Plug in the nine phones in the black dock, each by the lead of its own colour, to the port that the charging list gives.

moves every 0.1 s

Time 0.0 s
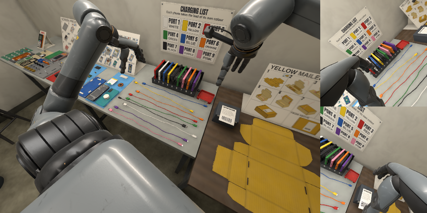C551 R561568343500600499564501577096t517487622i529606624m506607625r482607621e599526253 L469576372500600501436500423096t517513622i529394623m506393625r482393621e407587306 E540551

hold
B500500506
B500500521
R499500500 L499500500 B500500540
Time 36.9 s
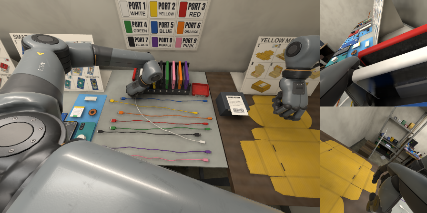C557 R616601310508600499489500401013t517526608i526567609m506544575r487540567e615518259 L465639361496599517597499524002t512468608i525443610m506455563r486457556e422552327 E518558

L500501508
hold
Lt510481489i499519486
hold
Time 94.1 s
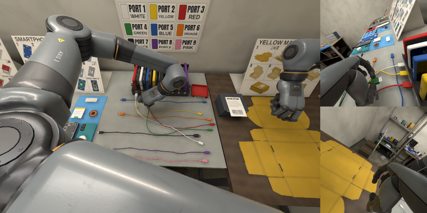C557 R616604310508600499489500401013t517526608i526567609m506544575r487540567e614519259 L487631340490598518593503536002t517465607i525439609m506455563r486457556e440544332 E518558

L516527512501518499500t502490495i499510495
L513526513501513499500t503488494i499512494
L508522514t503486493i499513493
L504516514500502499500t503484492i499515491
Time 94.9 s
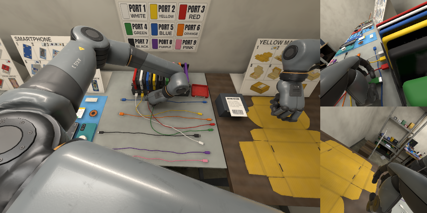C557 R616604309508600499489500401013t517526608i526567609m506544575r487540567e615519259 L493643349494598520598502521002t517465607i525439609m506455563r486457556e450551333 E518558

hold
Lm500499500
Lm500500501
L500499504
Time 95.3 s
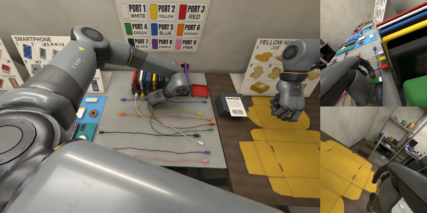C557 R616604309508600499489500401013t517526608i526567609m506544575r487540567e614519259 L492643349494598521598502521002t517465607i525439609m506455563r486457556e450551333 E518558

L500498509499501501500
L500498511
L501499510500501501500
L501499507
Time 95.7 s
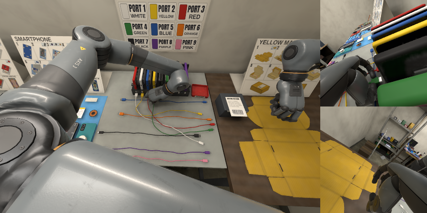C557 R616604309508600499489500401013t517526608i526567609m506544575r487540567e614519259 L493642353493598520598503519002t517465607i525439609m506455563r486457556e451550333 E518558

L500499505500501500500
L500500505
L500500504
L500500503
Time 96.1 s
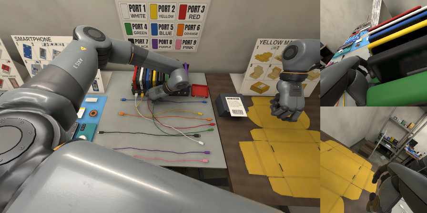C557 R616604309508600499489500401013t517526608i526567609m506544575r487540567e614519259 L493642355493598520598503519002t517465607i525439609m506455563r486457556e451550333 E518558

L500500503
L500500504
L500499504
L500500505t502491496i499509496
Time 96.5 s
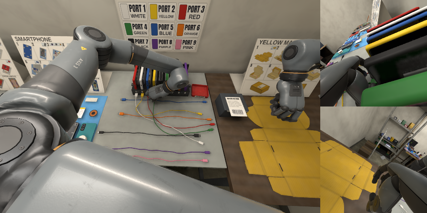C557 R616604310508600499489500401013t517526608i526567609m506544575r487540567e614519259 L493642357493598520598503519002t517465607i525439609m506455563r486457556e452550333 E518558

L500500506t502489495i499511495
L500500507t503487494i499512493
L500500507t504486493i499514492
L500500508t505484491i499516490
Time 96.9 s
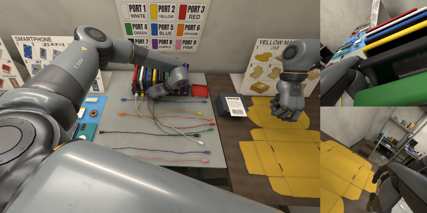C557 R616604310508600499489500401013t517526608i526567609m506544575r487540567e615519259 L493642358493598520598503519001t515464607i525439609m506455563r486457556e452551333 E518558

L500500508t506483491
Lt506482490i498518489
hold
hold
L500500502t505487493i499514492
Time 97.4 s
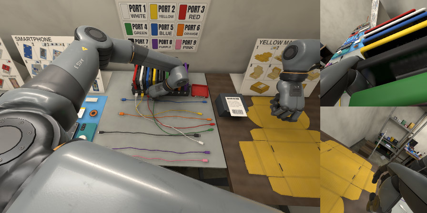C557 R616604310508600499489500401013t517526608i526567609m506544575r487540567e615519259 L493642359493598520598503519001t514464607i525439609m506455563r486457556e452551333 E518558

L500500500t502495498i500505498
Lt500501500i500499500
Lt500502500
Lt500503500i500498500
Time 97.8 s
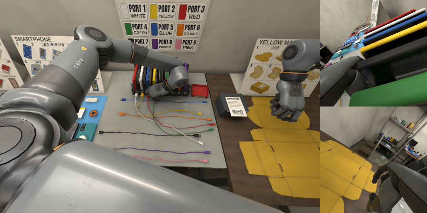C557 R616604309508600499489500401013t517526608i526567609m506544575r487540567e614519259 L493642359493598520598503519002t514465607i525438609m506455563r486457556e452550333 E518558

Lt500503500i500497500
Lt501505500i500498500m500501505r500502504
Lt502504501m500502507r500503506
L499500498t502503501m500502508r500502507
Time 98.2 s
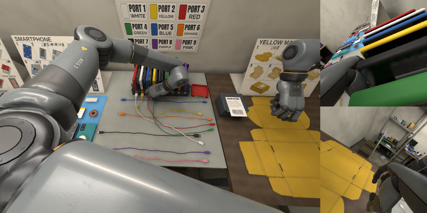C557 R616604309508600499489500401013t517526608i526567609m506544575r487540567e614519259 L493642359493598520598503519007t516470607i526436609m506457569r487459561e452550333 E518558

L498501491502503500500m500500506r500501506
L498502484505506500500t501501500m500499504r500500505
L498502482507507500500
L498502484506507500500
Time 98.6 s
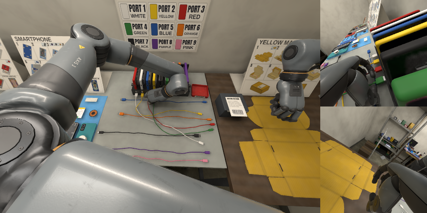C557 R616604310508600499489500401013t517526608i526567609m506544575r487540567e614519259 L492642353495596528599502510009t517471607i526436609m506456574r487459566e450549333 E518558

L499501491503504500500m500500501
hold
hold
L500501501
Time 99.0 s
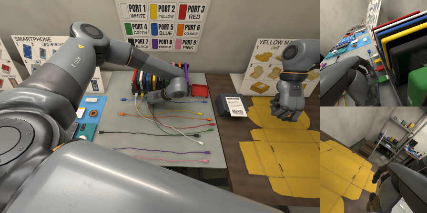C557 R616604309508600499489500401013t517526608i526567609m506544575r487540567e614519259 L492643352496595529600502508009t517471607i526436609m506456575r487459567e450549333 E518558

L500502502500500501500t501498500i500503500
Lt500496500i499505500
Lt500496500
Li500505500
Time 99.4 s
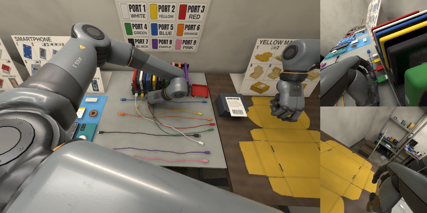C557 R616604309508600499489500401013t517526608i526567609m506544575r487540567e614519259 L492643352495595529600503508003t517468607i525440609m506456575r487459567e451549333 E518558

Lt500498500i499505500
Lt500498500i499505500
Lt500497500i499505500
Lt500496500i499505500
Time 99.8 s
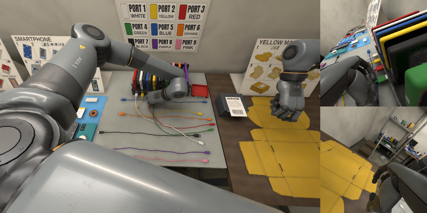C557 R616604309508600499489500401013t517526608i526567609m506544575r487540567e614519259 L492643352495595529600503508000t517465608i524447609m506456575r487459567e451549333 E518558

Lt500496500
Lt500496500i499505499
L500500500t500496500
L500500502t500495500
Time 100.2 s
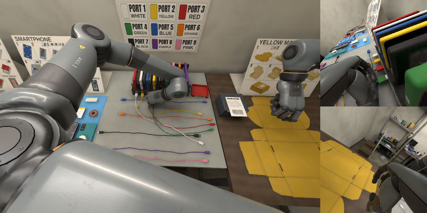C557 R616604310508600499489500401013t517526608i526567609m506544575r487540567e615519259 L492643352495595529600503508000t517462609i524449610m506456575r487459567e451549333 E518558

L500500505t501498499i500502498
L500500506t501495497i500506496m500500499r500500499
L500500507t501492495i499509494m500500497r500500497
L500500509t501491495i499510494
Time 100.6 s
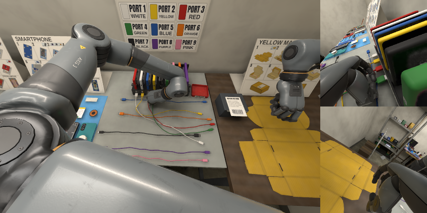C557 R616604310508600499489500401013t517526608i526567609m506544575r487540567e615519260 L492643353495596529600503508000t517462608i524449610m506456573r487459565e451549333 E518558

L501500511m500500497r500500497
L501500513m500500497r500500497
L501500514m500500497r500500497
L501501511m500500497r500500497
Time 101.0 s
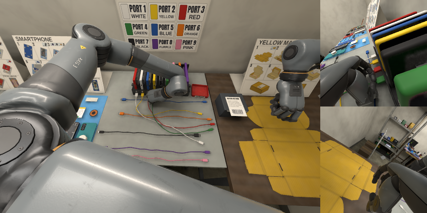C557 R616604310509600500489501401013t517526608i526567609m506544575r487540567e615519260 L492643355495596529600503508000t517461608i524450609m506456569r487459561e451549334 E518558

Lm500500497r500500497
Lm500500497
Lm500500497r500499498
L501501509i499509495
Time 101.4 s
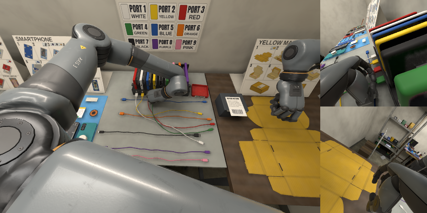C557 R616604310509600500489501401013t517526608i526567609m506544575r487540567e615519260 L492643355495596529600503508000t517461608i524450609m506456565r487459558e451549334 E518558

L500500505t501496497i500503496m500500501r500500501
L499500501500500500500t501504499i501493499m500500506r500501505
L499500501t500510501i501487500r500500507
L499499500t500502501i500496501m500500506r500501506
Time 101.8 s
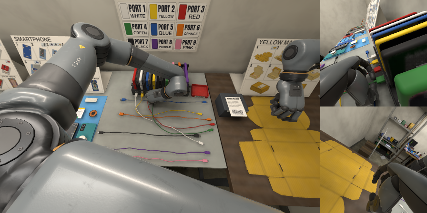C557 R616604309508600499489500401013t517526608i526567609m506544575r487540567e614519259 L492643354495595529600503508002t517467608i525441608m506456570r487459564e450549333 E518558

L499497498t500504500i501493501m500500505r500500504
L500495496t500505499i500493500
L500491492t500506500i500494500r500500501
L499488489500498501500
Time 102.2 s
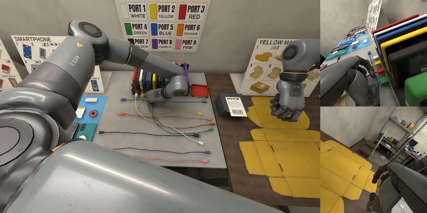C557 R616604309508600499489500401013t517526608i526567609m506544575r487540567e614519259 L491640352495595529600503509010t517472608i526435609m506456575r487460566e450547333 E518558

L498486486500492501500
L497485483501486502500
L496486483501481503500e502497501
Re500500500 L494488484502479503500e505492500
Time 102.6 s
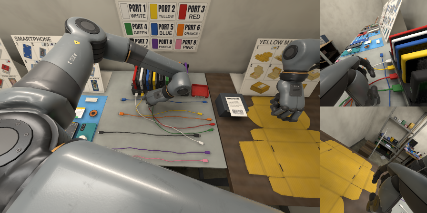C557 R616604310508600499489500401013t517526608i526567609m506544575r487540567e615519259 L490633345485595528595505531010t517472608i526435609m506456575r487460566e450546333 E518558

Re500499500 L490489485502477503500e504487500
L487490487502477503500e497491500
Re500500500 L483492491502477503500e490497500
L480494493501476503500
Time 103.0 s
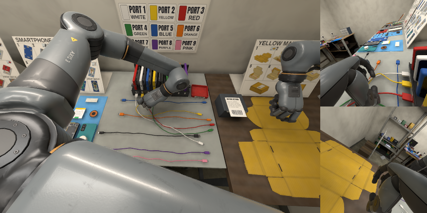C557 R616605309508600499489500401013t517526608i526567609m506544575r487540567e614519260 L483630340472593524578508561010t517472608i526435609m506456575r487460566e448542333 E518558

L479496495501476503500
L480495497502477503500
L479497498502477503500
L479497499502477503500
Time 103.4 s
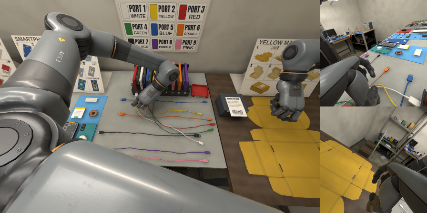C557 R616604310508600499489500401013t517526608i526567609m506544575r487540567e614519259 L473628338461591515552509585010t517472608i526435609m506456575r487460566e439543332 E518558

L478497499502477503500
L478497500502477503500
L478497500502477503500
L478498499502477503500
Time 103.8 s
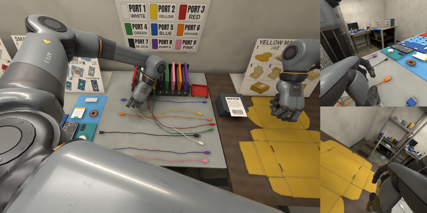C557 R616604309508600499489500401013t517526608i526567609m506544575r487540567e614519259 L464627337454588503519507598010t517472608i526435609m506456575r487460566e430543329 E518558

L478498499502477503500
L478500500502478503500
L478502500502479502500
L478504499501482502500
